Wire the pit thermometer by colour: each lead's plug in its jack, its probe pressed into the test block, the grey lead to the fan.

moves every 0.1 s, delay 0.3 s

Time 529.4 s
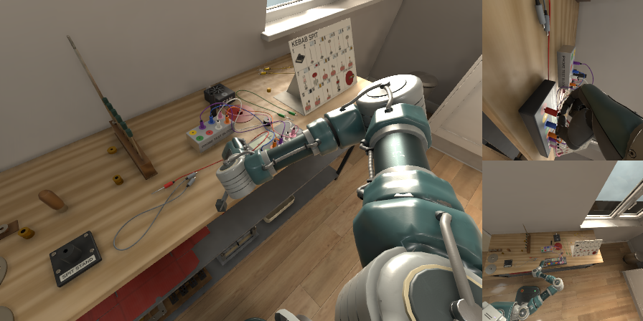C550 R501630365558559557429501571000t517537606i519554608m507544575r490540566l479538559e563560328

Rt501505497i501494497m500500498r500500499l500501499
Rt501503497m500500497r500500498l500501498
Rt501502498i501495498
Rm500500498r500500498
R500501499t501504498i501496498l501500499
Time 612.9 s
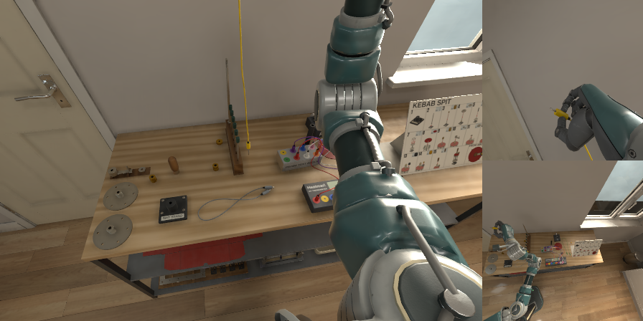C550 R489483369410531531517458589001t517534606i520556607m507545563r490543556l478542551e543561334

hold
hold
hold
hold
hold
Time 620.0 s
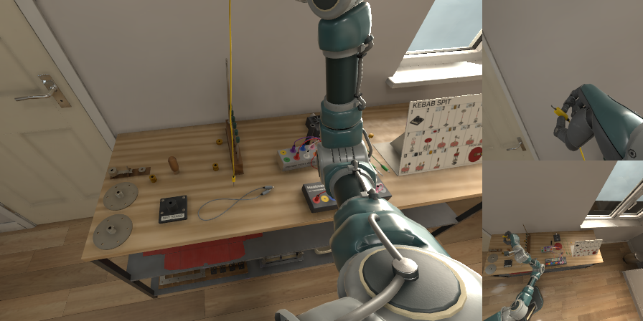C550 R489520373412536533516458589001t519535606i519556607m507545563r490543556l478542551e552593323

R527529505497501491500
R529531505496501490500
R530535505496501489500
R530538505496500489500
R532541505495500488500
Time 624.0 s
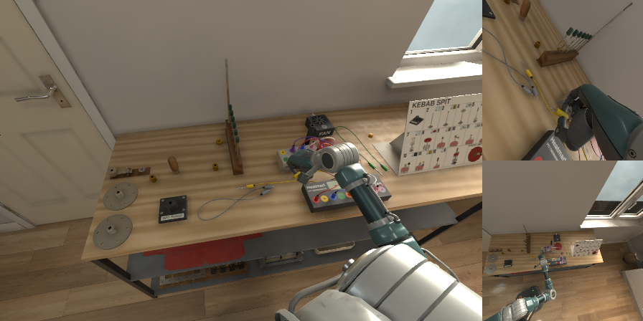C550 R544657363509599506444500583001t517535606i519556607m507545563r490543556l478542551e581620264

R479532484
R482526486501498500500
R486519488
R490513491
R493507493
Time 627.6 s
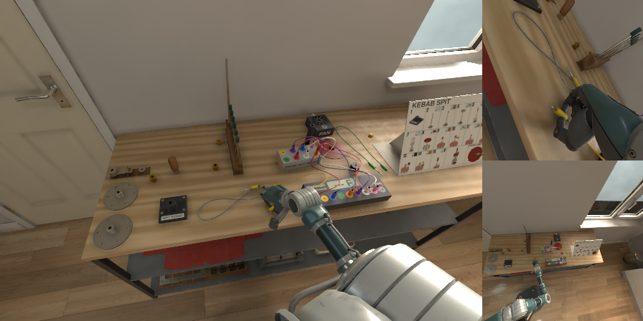C550 R526686350511599509437500577004t519533607i519558608m507545563r490543556l478542551e569630253

Rt499495500m500499506r500498506l500499504
Rt499499500i499504501m500500506r500499504l501497505
Rm500500506r500498507l501498506
Rm500499505r500499505l501500503
Ri499500500m500499504l500501503
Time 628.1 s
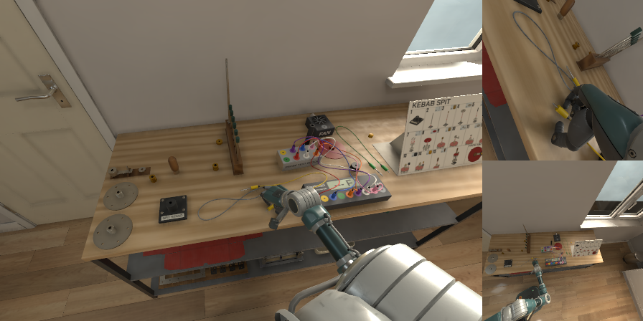C550 R526686350511599509437500577016t518525607i518568607m507544569r490541560l478540554e569630253

Rr500500502l500500502
R500499499l500500502
R500496499499500501500r500500501
R500493499498500502500
R502490500496500505500
R503487500493500508500
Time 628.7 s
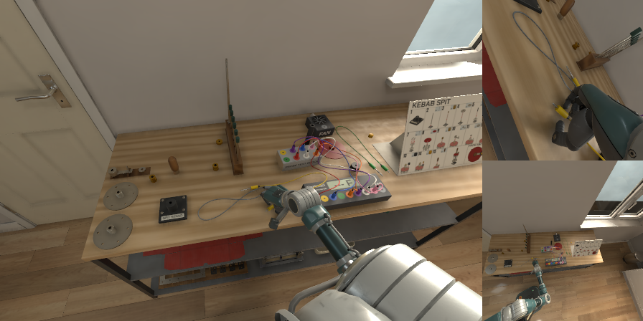C550 R526686350511599509437500577014t518526607i517568608m507543574r490540566l478539559e569630253

R506483501489500513500
R507480501485500517500
R510481502482501520500
R511484502481501522500e505493521
R511490502483500520500
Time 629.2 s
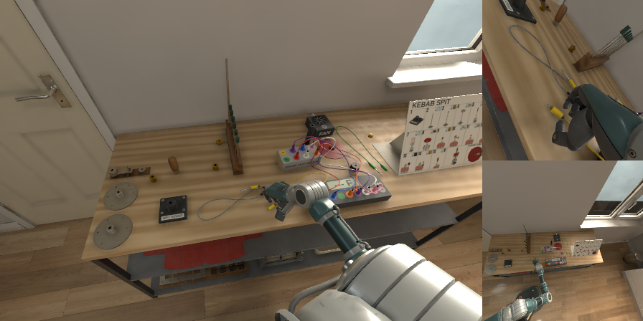C550 R527680350496600497436500577014t518526607i517568608m507543574r490540566l478539560e575625259

R509496501487500517500
R506503500490500512500
R504506500493500508500
R502507500
R501506499499500501500
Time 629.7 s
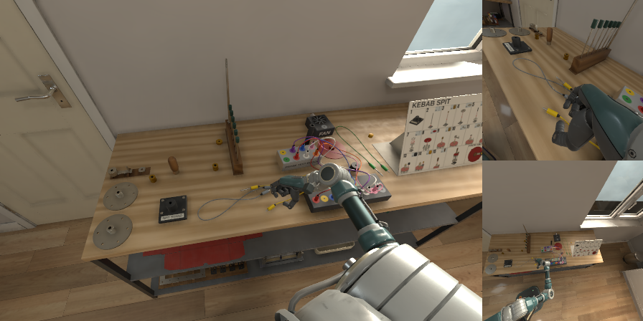C550 R531674350467590473437500577014t518526607i517568608m507543574r490540566l478539560e576623266

R499504498
hold
hold
hold
R497500499500502500500
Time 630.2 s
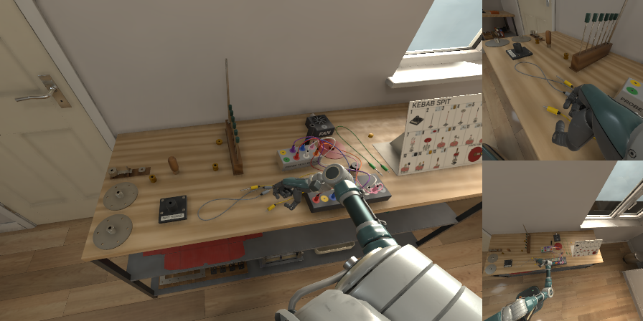C550 R532677350460585467436500577014t518526607i517568608m507543574r490540566l478539560e574624268

R493501498500504500500
R487504497501506500500
R484506497501507499500
R483508497500507500500
R486509497500506500500
R491508498501504500500
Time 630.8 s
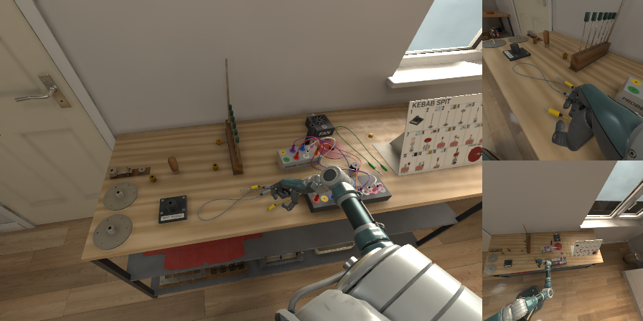C550 R529678350458586469440500580014t518526607i517568608m507543574r490540566l478539560e573625266

R496505499
R499502499
hold
hold
hold
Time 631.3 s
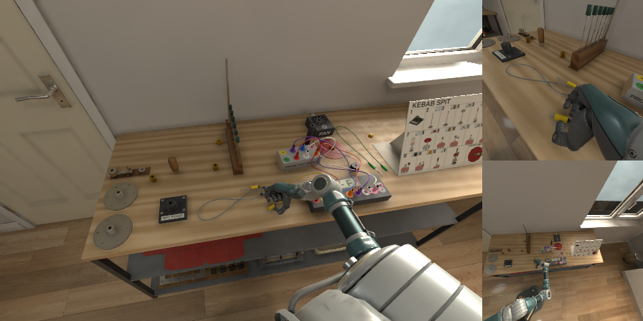C550 R523682349456586473447500585014t518526607i517568608m507543574r490540566l478539560e570628263

R500500499
R500501499
R500503499
R500504499
R500505499
R499506499500501500500
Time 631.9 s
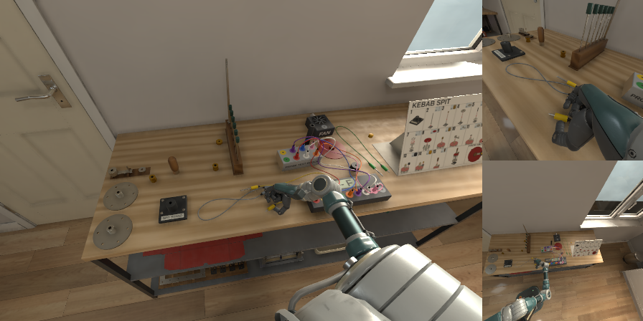C550 R523683349456586473447500585014t518526607i517568608m507543574r490540566l478539560e570628263

R499506499
R500506499
R500505499
R500506498
R500499498t499500500
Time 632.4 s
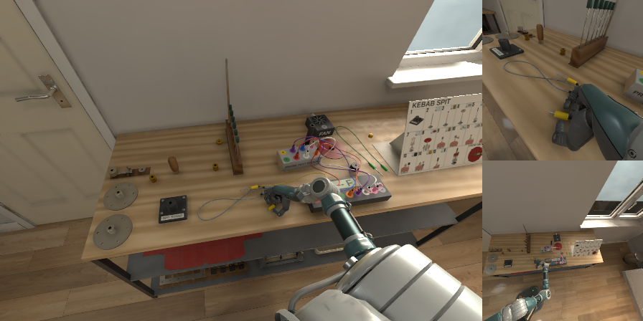C550 R523686349456586474448500585014t518526607i517568608m507543574r490540566l478539560e568629263

hold
R499499499
hold
hold
hold
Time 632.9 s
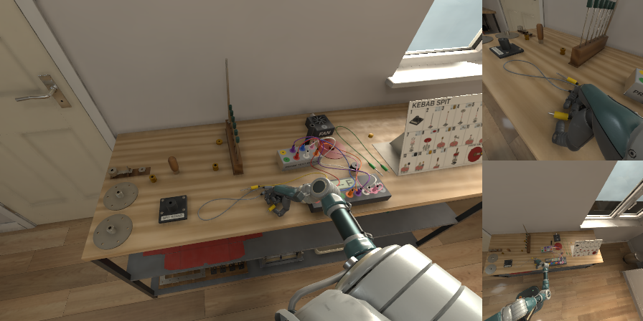C550 R523686349456586474448500585014t517526606i517568607m507543574r490540566l478539560e569629263

hold
R500500499
hold
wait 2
Rt500505500i500495500
hold
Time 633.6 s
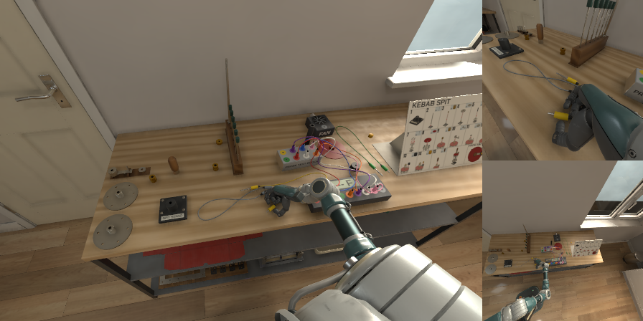C550 R523686349456586474448500585014t517526606i517568608m507543574r490540566l478539560e568629263

hold
Ri501495500
R499501499i501495500
R499500499t500502500
Rt500503500i500495500
Rt500504500i500495500
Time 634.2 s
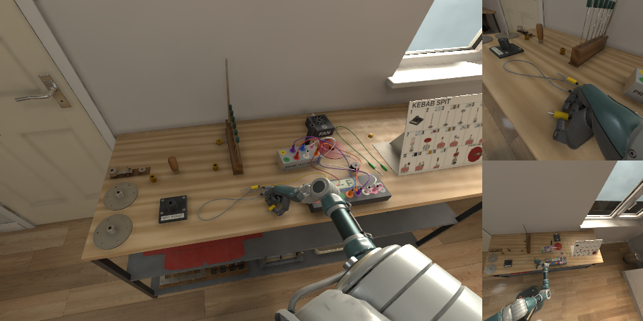C550 R523686349456586474448500585006t518531606i518561608m507543574r490540566l478539560e568629264

Rt500502500
Rt500503498i501497498
Rt501510495i502491495m500500497r500500497l501500498
Rt502516492i503486491
Rt501512495i502489494m500500497r500500497l501500497
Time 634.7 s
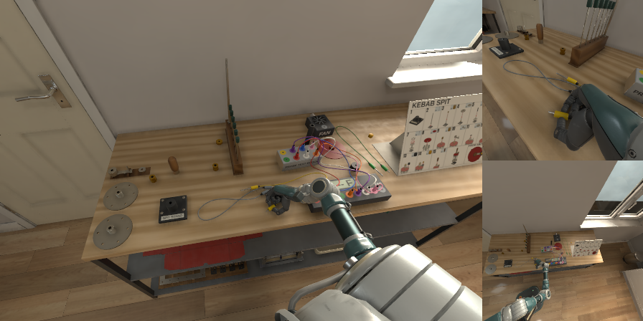C550 R523686349456586474448500585002t518533607i518557608m507543574r490540566l478539560e568629264

Rt500507497i501493497m500500497r500500497
Rm500500497r500500497l501500498
Rm500500497r500500497l500500498
Rm500500497r500500497l500500498
hold
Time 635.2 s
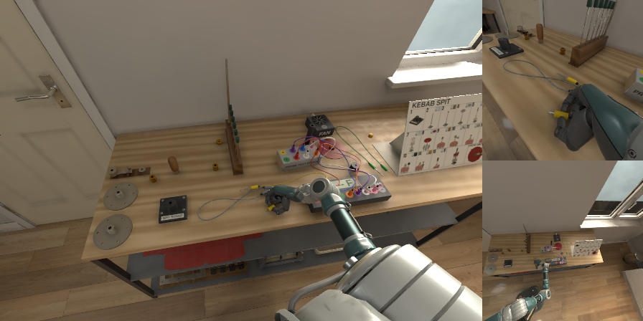C550 R523686349456586474448500585001t518534606i520556608m507543570r490540562l479540556e568629263

R500496499501500497500m500500497r500501497l500501498
R501490499503501495500
R503480499506503490500m500500497l500501498
R507471500509504486500
R512461500511505481500t501508496i501492496m500501498r499501499l500501498
R517456501513507477500t501510495i501491495e517491486
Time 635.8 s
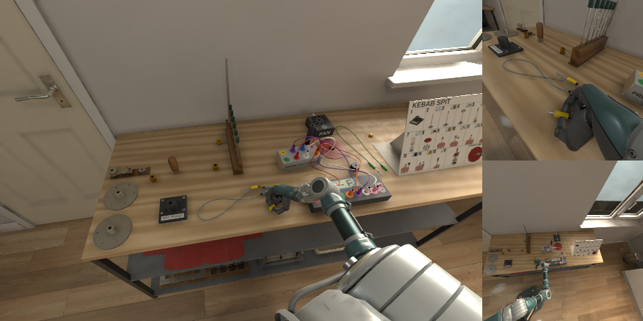C550 R524685349459588475448500586001t517534606i519556608m507543565r490541558l479540553e570628262

R523454501514508473500t501511494i502489494m500501499e513492487
R529455500514508472500t502513493i503488493m500501500r500502499e511493491
R535458500513508471500t502514492i503487492e511492494
R539462499512508470500t502516491i503486491
R542469499511508469500
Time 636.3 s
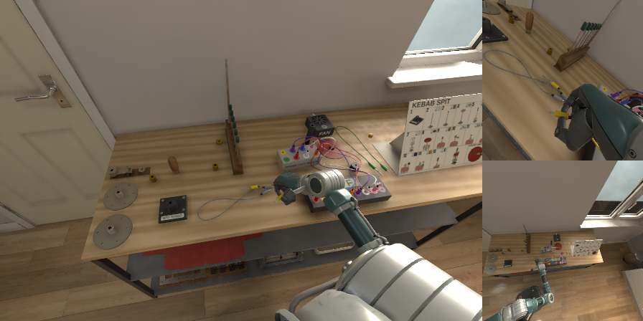C550 R532667351490599495458500591001t517534606i519556608m507544563r490542557l478542551e577624255

R544477497510508469500
R546489497509507469500
R545499496508507469500
R540510496507507472500
R534519496505506477500
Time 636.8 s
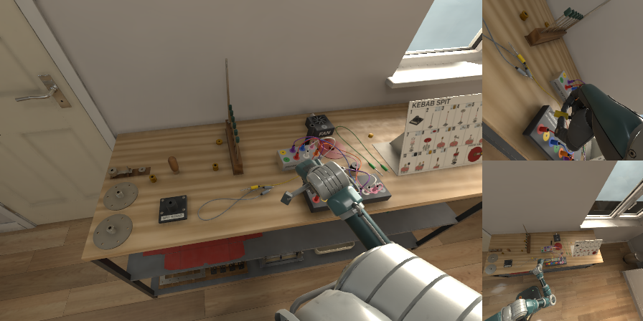C550 R554649351541591512471500596001t518534606i519556608m507545563r490543556l478542551e582620252

R525526497504504483500
R518529498503503488500t501513493i502487492
R509529499501501493500t501511494i502489493
R503526500t500507496i501493496m500500499
R499520503500500499500
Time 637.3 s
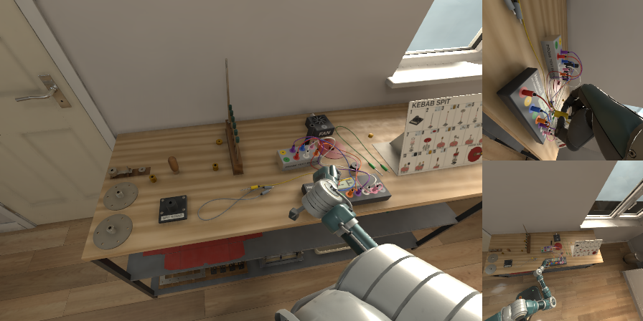C550 R574654349576564514482500598001t518534606i519556608m507545563r490543556l478542551e582620247

R498515505t501508496i498492496
R498509508i500492496
R498505509
R497501510e499501512
R497500509e500500511
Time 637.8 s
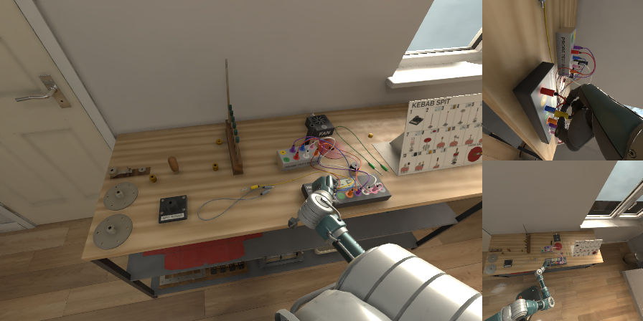C550 R577666350580559513483501599001t517534606i519556608m507545562r490543556l478542551e578624247

R498499507
R499500504
R499499502
hold
hold
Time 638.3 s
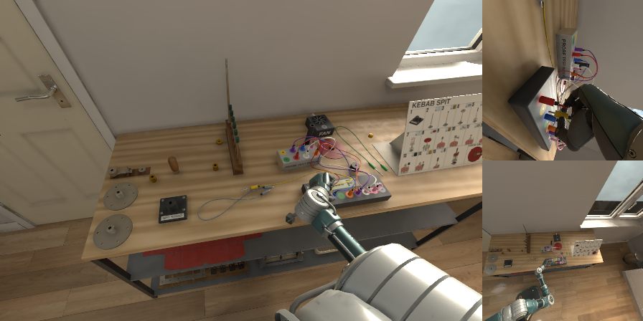C550 R576667355580559513483501599001t517534607i519556608m507545562r490543556l478542551e577624251

hold
R500501499
R500503498501500500500
R500504498
R500504498
R500504499
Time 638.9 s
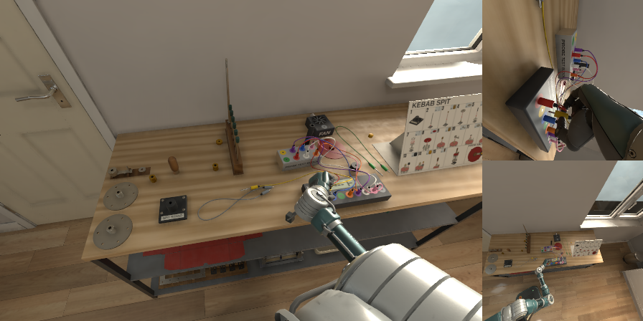C550 R576667355580559513483501599001t517534607i519556608m507545562r490543556l478542551e577625251

R500504498
R499503499
R499502499
R499502499
hold
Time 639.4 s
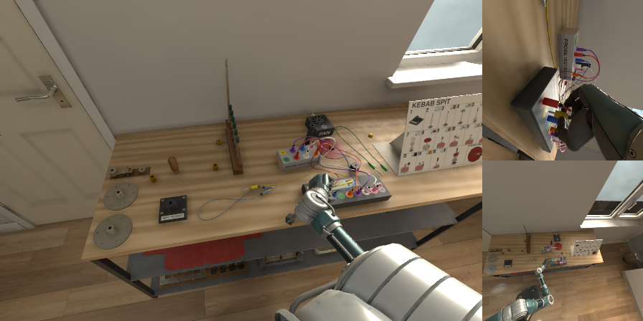C550 R576669355580559514483500599001t517534607i519556608m507545562r490543556l478542551e576625251

R499501499
R499499499
hold
hold
hold
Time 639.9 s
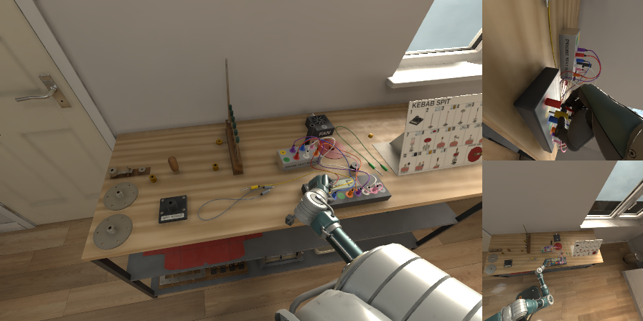C550 R576670355580559514483500599001t517534606i519556608m507545562r490543556l478542551e576625251

hold
hold
hold
R500498499
R500497499
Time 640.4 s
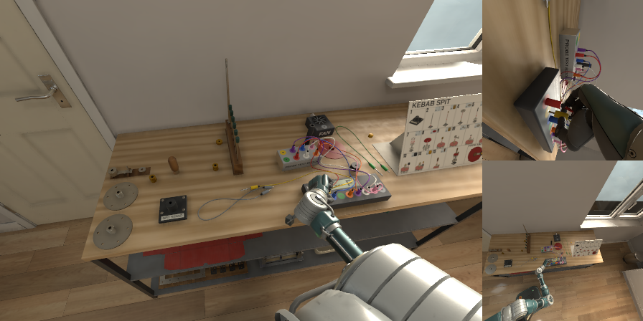C550 R576670355580559513483500599001t517534606i519556608m507545562r490543556l478542551e576625250

R499498499
R498499499
R497500499
R498500499
R499501499
R499502499
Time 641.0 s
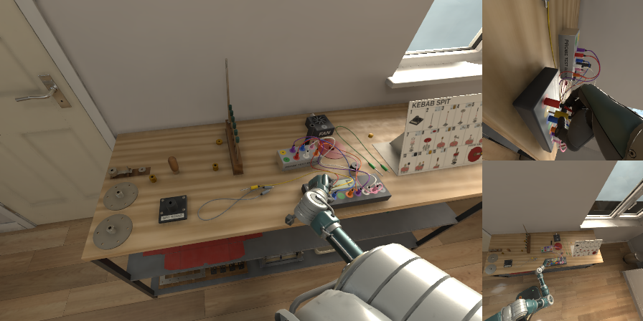C550 R576669355580559513483500599001t517534606i519556608m507545562r490543556l478542551e576625250

R499502499
hold
R500501499
R499502499
R499502499
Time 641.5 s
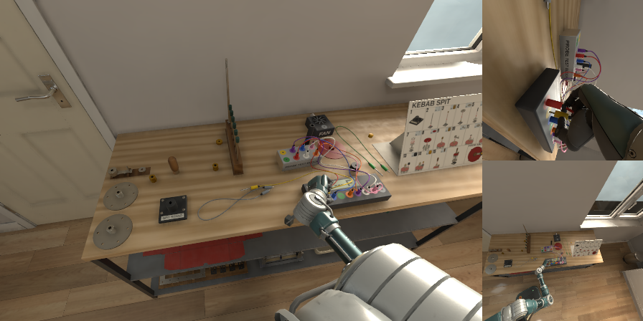C550 R575670355580559513483500599001t517534606i519556608m507545562r490543556l478542551e576626250

R499502499
R500499499t501509495i502491495m500500501
Rt502510495i502490495
hold
Rt501510495
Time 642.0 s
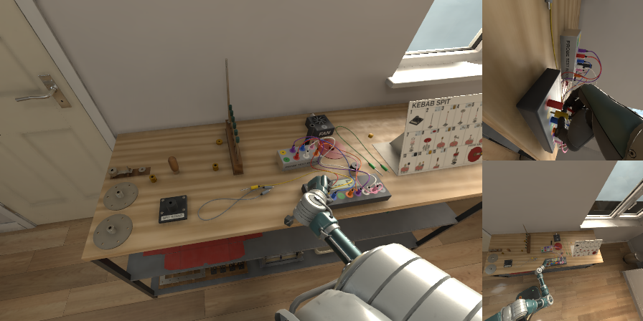C549 R575671355580559514483500599001t517534606i519556608m507545562r490543556l478542551e575626251

hold
hold
R499500499t501508496i501492496
R498500498
R497500498
R497502498
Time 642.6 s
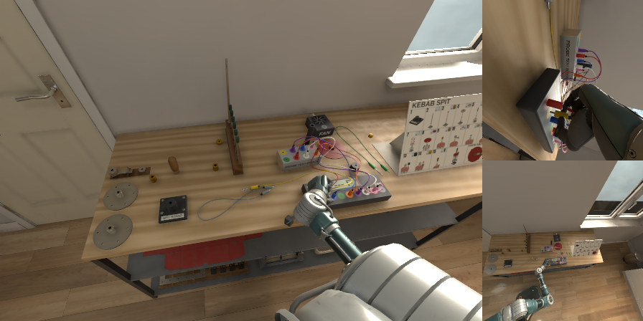C550 R575671354580559513483500599001t518534606i519556608m507545563r490543556l478542551e576626250

R497503498t501509496i502491495
Rt501511495i502490494
Rt501512494i502488493
Rt502514493i503487492
R500501498t502515492i502485491
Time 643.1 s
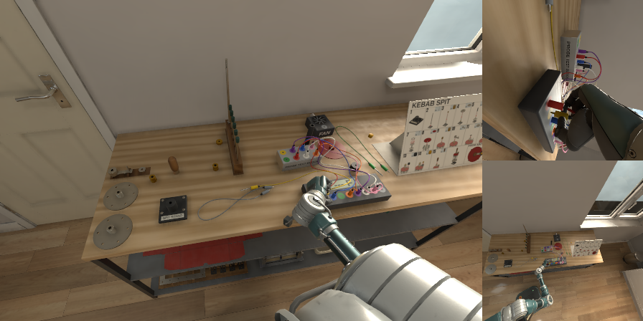C549 R575671354580559514483500599001t517534606i519556608m507545563r490543556l478542551e575626250

Rt503516491i500484489
Rt503516491
hold
hold
Rt503519489i504481487
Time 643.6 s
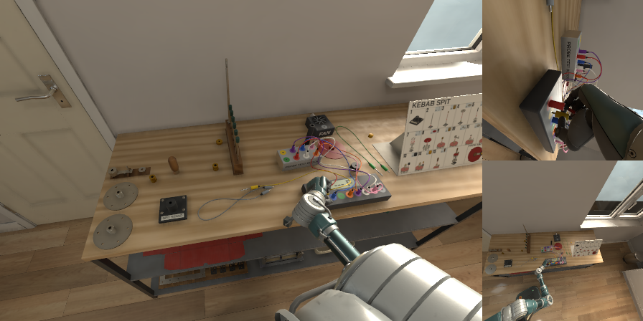C550 R575671354580559513483500599001t517535606i519556609m507545563r490543556l478542551e575626250

R499500500t504525483i506476481
R499501500t505526482i506475480
R500503499t505527481i506475479
R500505498
R500507498
R499506498
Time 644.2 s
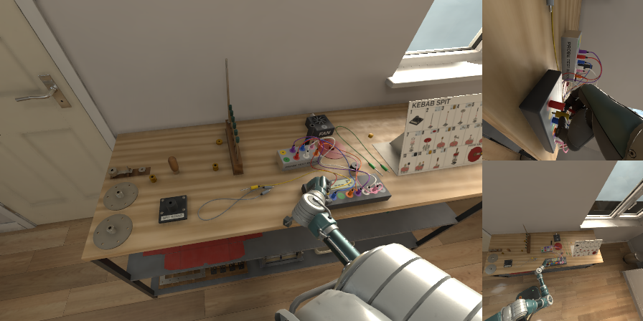C549 R574671354580559513483500599001t516535606i518556609m507545563r490543556l478542551e575626250

R499507498
R499508498
R499509498
R499509498
R499510498
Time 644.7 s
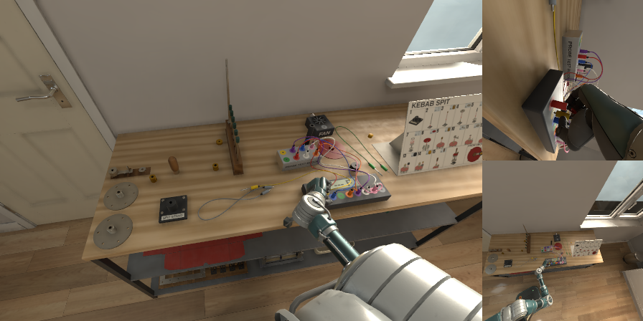C549 R575673354580559514483499599000t516536606i518557609m507545563r490543556l478542551e575626250

R500511498
R500511497
R500512497
R500513498
R499512498
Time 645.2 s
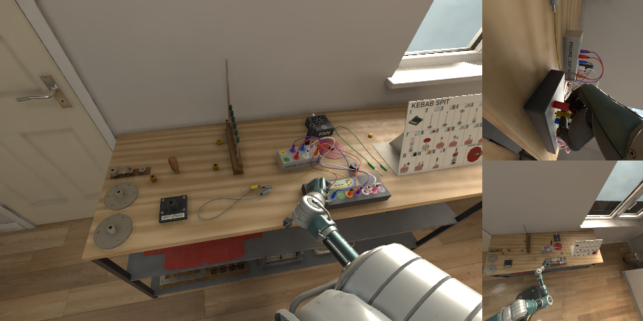C549 R575673355580559514483499599000t514536606i518557609m506545563r490543556l478542551e574627251

hold
R500512498
hold
hold
R500506499t507525483
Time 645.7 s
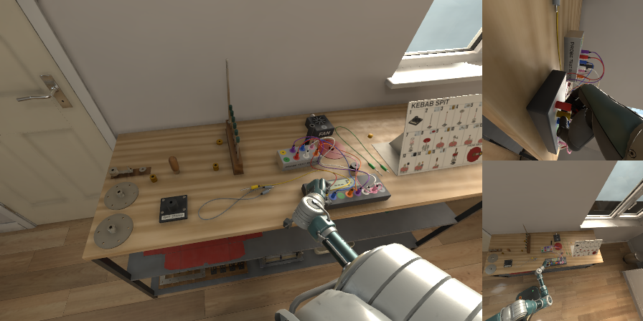C549 R575675355580559515483498599000t514536606i518557609m506545563r490543556l478542551e574627251

R500501499t505518489i504481486m500500502r500499502l500499501
R500500499t504504498i501497495m500500506r500499504l501499503
R499500499t502492502i499510499m500499510r500496507l501498507
Rt501490502i498512499m500499510r500498508l501499505
R499500500t501488503i498512501m500499506l500499503
R499497499499500501500t500494500i499505500m500500505l500500502
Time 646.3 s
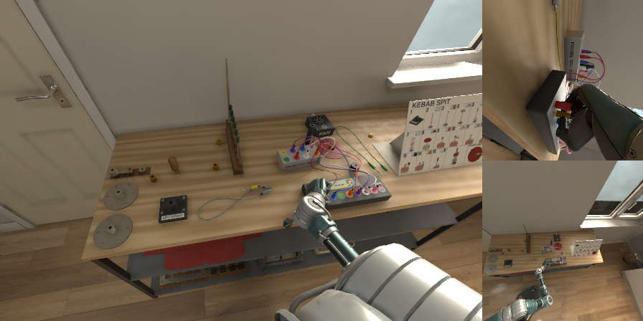C549 R575674354579559514483500599001t516535605i519558608m506544566r490542559l478541553e574627250

R499493499499500504500t500499499m500501505
R497487500499500507500i500499500m500501505r500500501l500500502
R495481501498500510500i500499500
R490475502497499514500m500500499
R484472503496499518500i500499500
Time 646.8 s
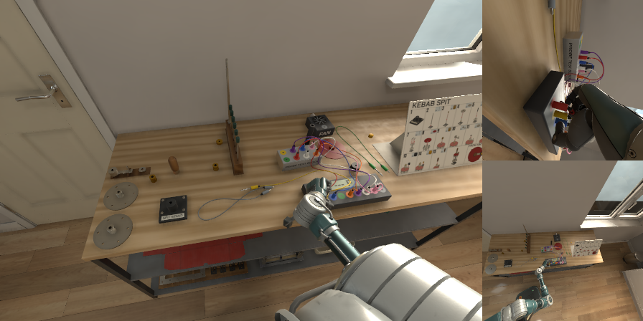C550 R574672354577562513483500599016t517525607i517569608m506544576r490540566l479539558e575626249

R478472506495499522500l501500501e511491513
R472473509495499525500m500500498e509493518
R466476510494498528500
R461481511493498530500
R457489514492498532500
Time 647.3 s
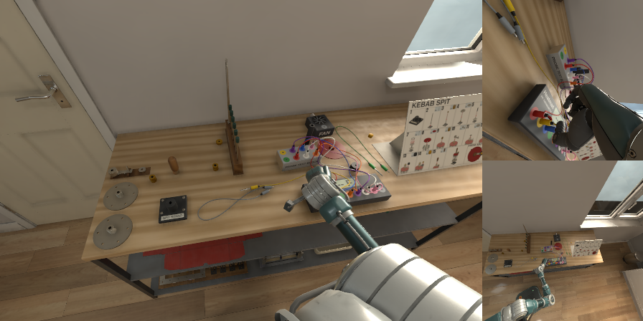C549 R566661356555583510481501598015t517526607i517568608m506544575r490540566l479539559e579623252

R454501515491499532500
R453513516492499532500
R453522515492499531500
R457527512493499528500
R463529510493499525500
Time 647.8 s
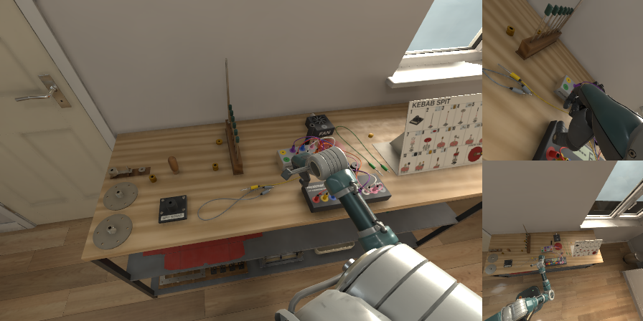C550 R544656363506600500478502598015t517526607i517568608m506544574r490540566l479539560e577623263

R470529508495499521500
R476528507496499518500
R482524504497499514500
R486520503497500510500
R491514501498500506500
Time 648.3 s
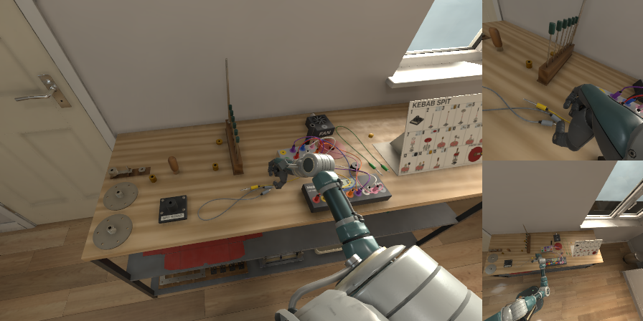C550 R524670369463592489475502597015t517526607i517568608m506544574r490540566l479539560e566629270

R495510500499500503500
R498505499
hold
hold
hold
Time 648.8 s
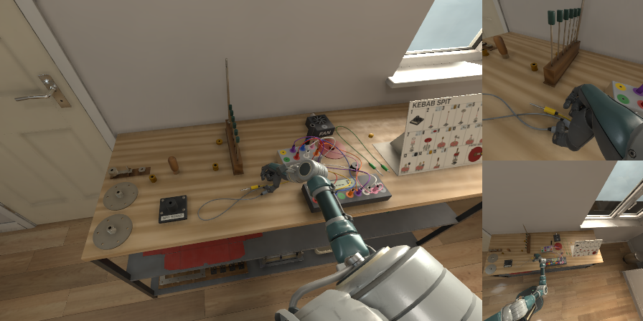C550 R518678370451586485474502597015t517526607i517568608m506544574r490540566l479539560e560630273

R497500499500501500500
R492500501501502500500
R486502502501504500500
R481504503501505500500
R481506503501505501500
R485507503502504500500
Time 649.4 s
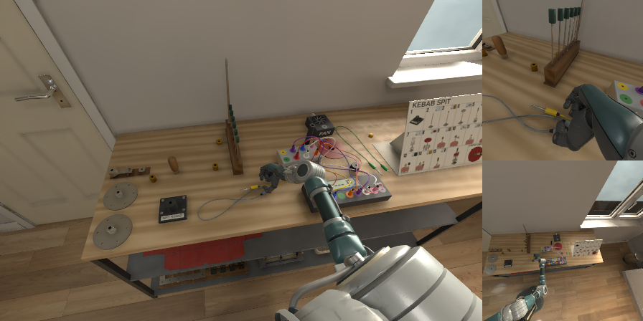C550 R516678371450586486476501597015t517526607i517568608m506544574r490540566l479539560e559631273

R491507501501502500500
R496505500
R499503499
hold
hold
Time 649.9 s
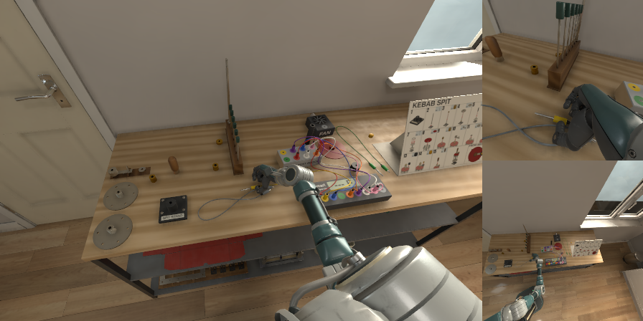C550 R509682373449586491482500598015t517526607i517568608m506544574r490540566l479539560e553633273

hold
R500500499
R500502499
R499504499
R498505499
R498504502
R499502506501501500500
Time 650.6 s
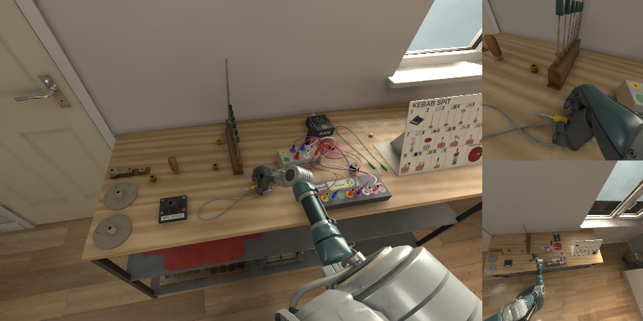C550 R509683373449586491482500598015t517526607i517568608m506544574r490540566l479539560e553633273

R499499508
R498499508
R498499507
R498499505
R499499502
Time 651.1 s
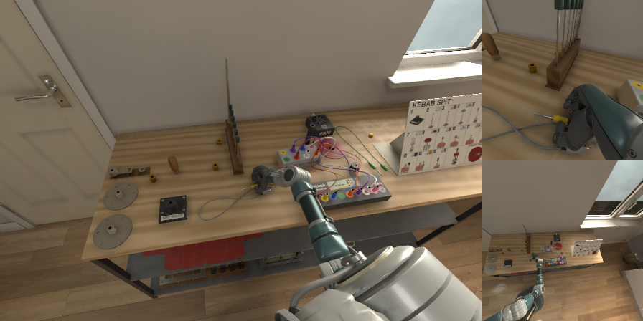C550 R508685375449586492483499598015t517526607i517568608m506544574r490540566l479539560e551633275

hold
R500499499
hold
hold
hold
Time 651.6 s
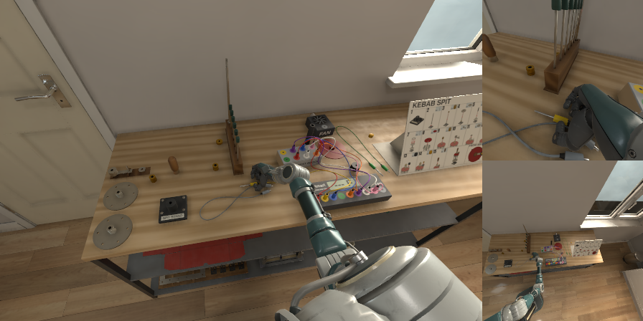C550 R508684378449586492483499598015t517526607i517568608m506544574r490540566l479539560e550633278

hold
R500500499
R500502499
R500504499
R499505499
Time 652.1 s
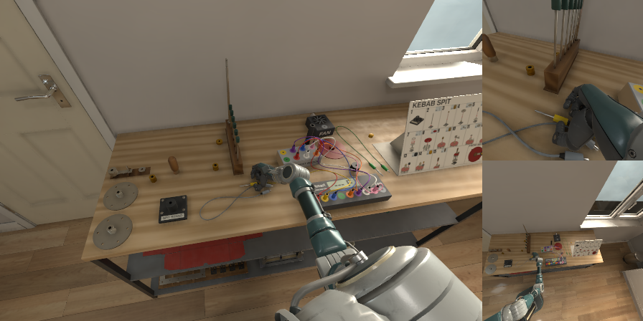C550 R508685378449586492483499598015t517526607i517568608m506544574r490540566l479539560e550632278

R499506499
R499498499
hold
hold
hold
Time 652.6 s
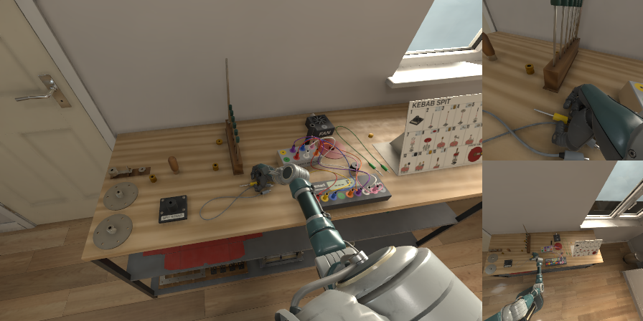C549 R508686378449586492483499599015t518526606i517568608m506544574r490540566l479539560e550632279

hold
hold
R500500499
hold
hold
